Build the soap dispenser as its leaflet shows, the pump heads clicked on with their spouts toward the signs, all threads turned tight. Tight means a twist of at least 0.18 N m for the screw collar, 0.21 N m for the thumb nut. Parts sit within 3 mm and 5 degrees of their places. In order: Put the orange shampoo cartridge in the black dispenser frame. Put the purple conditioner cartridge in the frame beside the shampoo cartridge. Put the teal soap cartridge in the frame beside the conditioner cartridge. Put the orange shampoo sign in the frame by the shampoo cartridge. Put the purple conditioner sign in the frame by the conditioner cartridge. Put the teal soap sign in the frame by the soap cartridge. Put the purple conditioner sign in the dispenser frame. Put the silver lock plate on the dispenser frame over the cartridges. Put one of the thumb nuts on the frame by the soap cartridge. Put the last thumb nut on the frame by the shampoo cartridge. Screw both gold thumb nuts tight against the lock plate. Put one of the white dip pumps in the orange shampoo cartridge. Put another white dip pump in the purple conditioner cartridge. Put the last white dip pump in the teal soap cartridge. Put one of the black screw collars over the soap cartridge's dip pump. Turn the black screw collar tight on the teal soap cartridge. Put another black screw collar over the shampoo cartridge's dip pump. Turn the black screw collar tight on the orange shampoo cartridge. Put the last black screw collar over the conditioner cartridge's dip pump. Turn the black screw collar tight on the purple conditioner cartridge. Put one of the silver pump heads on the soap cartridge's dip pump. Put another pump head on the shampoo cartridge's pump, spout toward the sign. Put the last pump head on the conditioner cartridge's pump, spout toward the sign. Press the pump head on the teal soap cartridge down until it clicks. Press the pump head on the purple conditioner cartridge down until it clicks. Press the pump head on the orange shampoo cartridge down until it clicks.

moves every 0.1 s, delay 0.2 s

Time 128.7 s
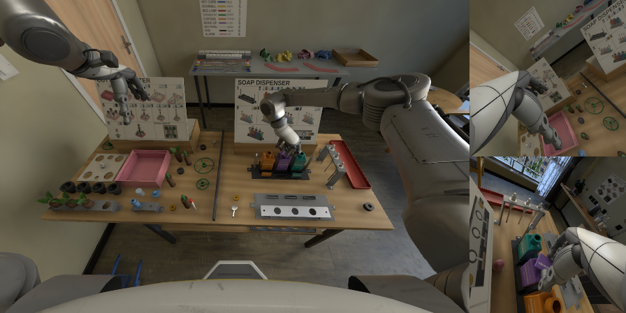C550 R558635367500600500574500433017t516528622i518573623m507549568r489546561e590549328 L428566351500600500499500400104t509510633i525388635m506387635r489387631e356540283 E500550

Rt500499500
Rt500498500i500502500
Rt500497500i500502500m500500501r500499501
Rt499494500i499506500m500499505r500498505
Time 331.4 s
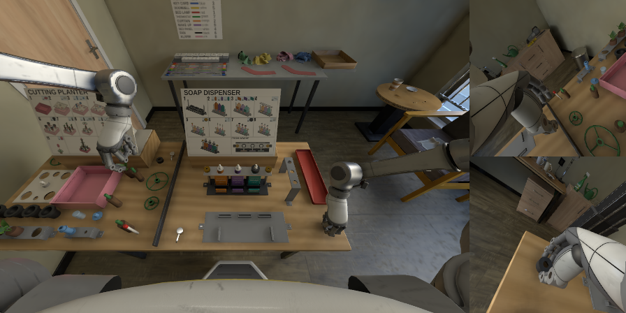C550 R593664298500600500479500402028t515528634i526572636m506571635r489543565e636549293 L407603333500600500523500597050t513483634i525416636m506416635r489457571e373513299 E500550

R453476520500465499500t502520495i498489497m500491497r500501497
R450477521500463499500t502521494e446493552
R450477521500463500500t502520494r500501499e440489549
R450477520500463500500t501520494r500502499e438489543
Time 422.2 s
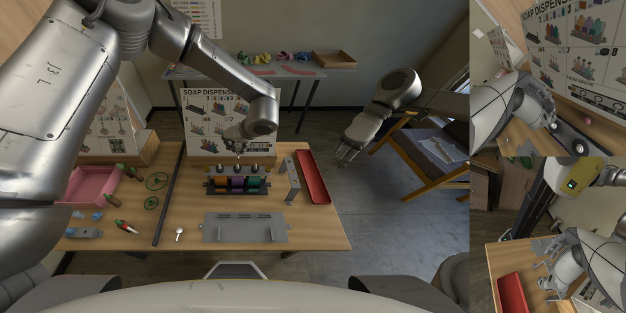C550 R591603332500600499422499437051t513517634i526584635m507584636r489543571e644537277 L505615352511599504584493447017t516467634i526434636m507435635r489453560e453510327 E500550

L526514488t501475491e529515497
L511516494t501475491
L501512498t501475491
Lt501475491
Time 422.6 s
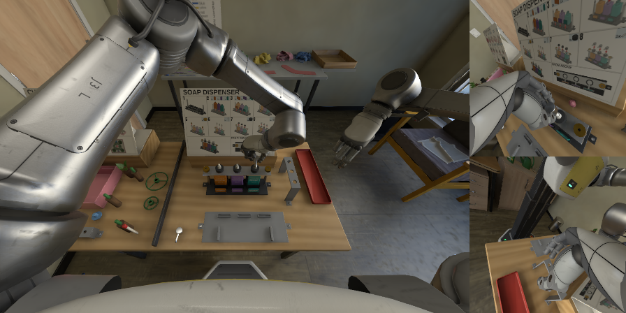C550 R591603332500600499422499437051t513517634i526584635m507584636r489543571e643536277 L520620346512599504583492445017t516467634i526434636m507435635r489453560e468515326 E500550

Lt501475491
Lt501475491
Lt501475491
Lt501475491
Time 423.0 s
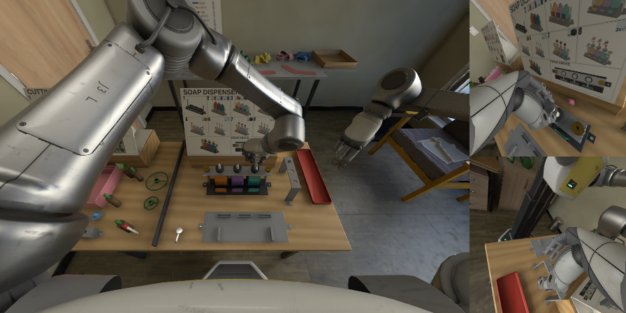C550 R591603332500600499422499437051t513517634i526584635m507584636r489543571e644536277 L520622346512599504583492445017t516467634i526434636m507435635r489453560e469517326 E500550

Lt501475491
Lt501475491
Lt501475491
L498499498t501475491
Lt501475491
L498499499t501475491
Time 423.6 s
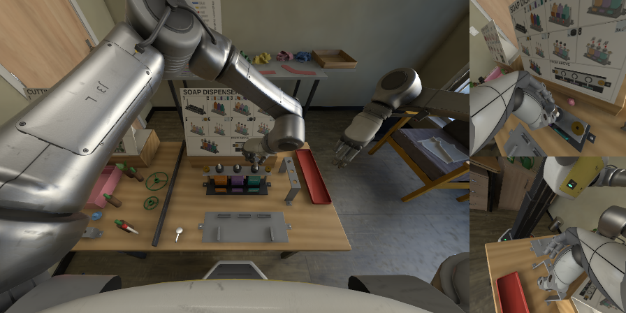C550 R591603332500600499422499437051t513517634i526584635m507584636r489543571e644537277 L520622346512599504583492445017t516467634i526434636m507435635r489453560e469517326 E500550

Lt501475491
Lt501475491
Lt501473490i497517494m499512495
L500500498500500502500t501471489
L500500498500500503500t501471489i497517493
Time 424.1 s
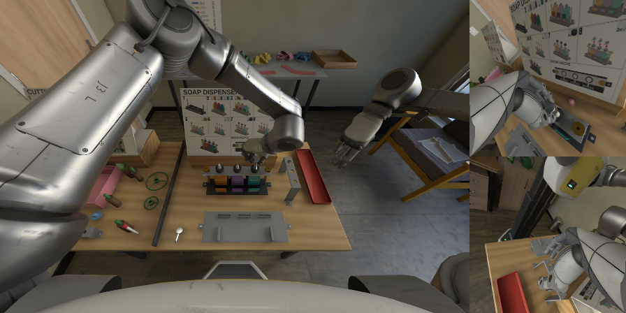C550 R591603332500600499422499437051t513517634i526584635m507584636r489543571e644537277 L520622346512599504583492445017t516467634i526434636m507435635r489453560e469517326 E500550

L500502498t501471489m500512494
L499505498t501471489i496518493
L499507498t501471489
L499508499t501471489m500512495
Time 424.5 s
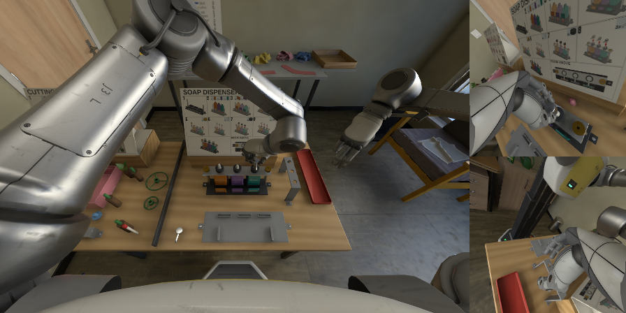C550 R591603332500600499422499437051t513517634i526584635m507584636r489543571e644537277 L520623345510599504583494445016t516467634i527434635m506436635r489453560e471517326 E500550

L499508499t501471489
L499509499t501471489
Lt501471489
Lt503470488i497516494m499513493
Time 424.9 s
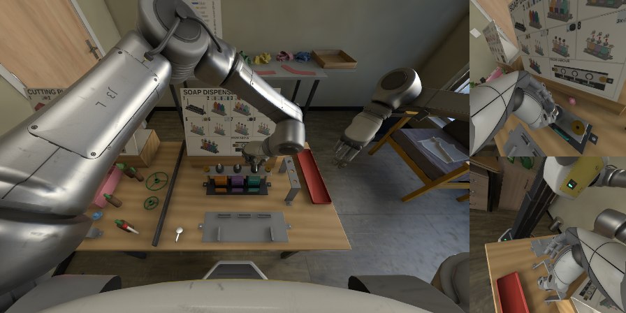C550 R591603332500600499422499437051t513517634i526584635m507584636r489543571e644537277 L520626346510599504583494445016t516467634i526434635m507436635r489453560e472520327 E500550

Lt503470488
Lt503470488m499513494
R498500501500501500500t500501500i500499500m500498499 Lt502477492i498512496m500509496
R494505508500506500500t500503500 L499505498t501492498i499504499m500503499
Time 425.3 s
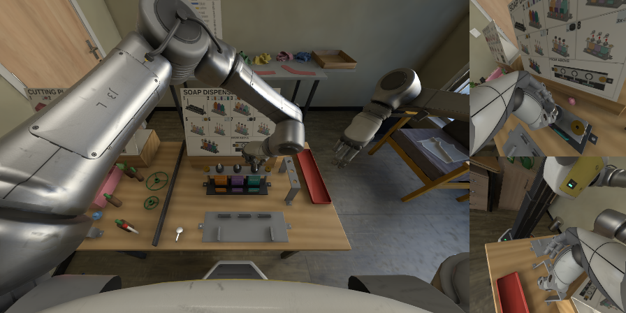C550 R591603332500600499422499437051t513517634i526584635m507584636r489543571e644537277 L520626346510599504583494445016t516467634i526434635m506436634r489453560e472520327 E500550

R489513517500513500500t501515498i499493499m500493498r500500498 L499502498t500501500i500499500m501500500
R483523528500522500500t500502500i500498500m500498500r499500500 L499501499m500499500
R478531537501529500500t500509499i500495500m500496500r500500499 L499498499t500501500
R475535542501533499500t499494501i500501501m500502501r500500501 Li500499500m500499500
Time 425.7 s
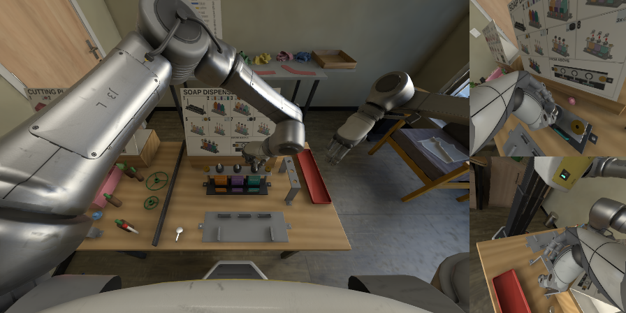C550 R588607337500600499415499448040t514525633i525581635m507580634r489543571e643539279 L520626346510599504583494445019t515469634i526432636m506435634r489453560e472520327 E500550

R474535544501535499500 L498496498t500502500i500497500m500497500
R474536544502535500500 L498488498t499506500i500492500m500491501r500501503
R474537545502535500500 L496478498500499500500t498510500i500490500m500487501r500503506
R474538544502535500500 L482474497499490500500t499507500r500503507
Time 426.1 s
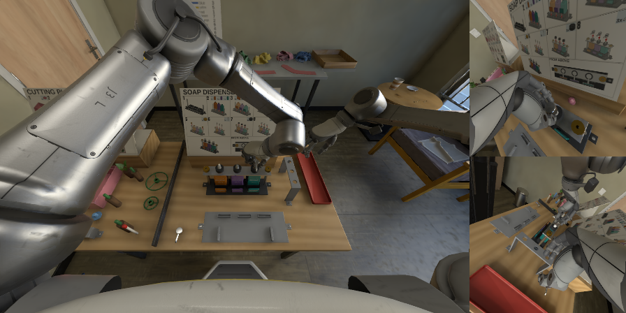C550 R578622356500600498400500494043t514522634i525580635m507581635r489543571e639547287 L520625345510599504583494445023t515471634i526430636m506433634r489453560e471519326 E500550

R475540542502533500500 L464477495497479500500t500503500r500502507
R480543532502526500500 L450482494496471500500r500501505
R486545520502517500500 L441487493496466501500
R493539508502508500500 L438490492496464501500r500500502e453497506
